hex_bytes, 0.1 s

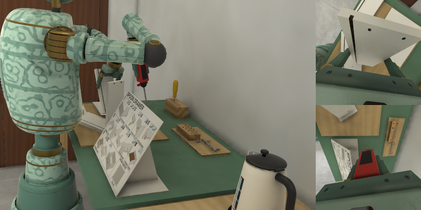R -49 300 1505, 23 97 4, 80 -21 57, 42. L -239 448 1826, -30 93 23, 76 8 65, 99. Base. Camera 644, 2 28 96, 100 -7 0

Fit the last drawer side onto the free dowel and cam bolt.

800800800800800800B5C8A372F8197FD8EC7B0306800800800
